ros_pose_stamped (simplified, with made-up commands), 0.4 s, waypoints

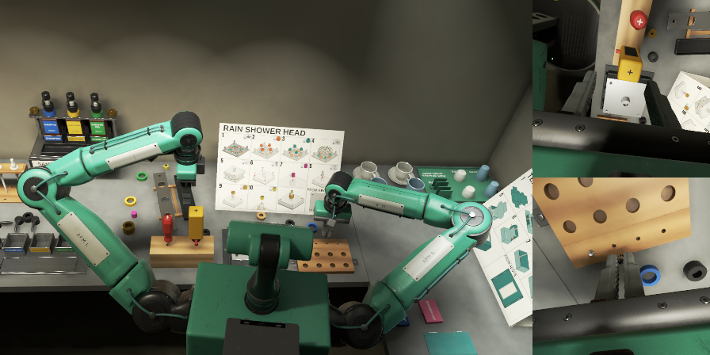R 469 -209 71, 1 0 -100, 0 100 0, 7. L 342 218 324, 0 1 -100, 99 13 0, 58. Base. Camera -611 53 1306, 73 -3 -69, 5 -99 9
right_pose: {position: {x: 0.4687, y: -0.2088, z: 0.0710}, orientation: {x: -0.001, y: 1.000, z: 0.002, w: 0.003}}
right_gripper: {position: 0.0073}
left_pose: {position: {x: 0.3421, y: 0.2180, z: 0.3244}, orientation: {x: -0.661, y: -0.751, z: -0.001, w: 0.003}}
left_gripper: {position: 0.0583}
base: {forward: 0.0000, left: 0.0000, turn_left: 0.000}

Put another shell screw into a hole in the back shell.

right_pose: {position: {x: 0.4848, y: -0.0750, z: 0.1000}, orientation: {x: -0.001, y: 1.000, z: 0.001, w: 0.002}}
right_gripper: {position: 0.0000}
left_pose: {position: {x: 0.3434, y: 0.2195, z: 0.3235}, orientation: {x: -0.661, y: -0.751, z: 0.000, w: 0.003}}
base: {forward: -0.0001, left: 0.0000, turn_left: 0.000}
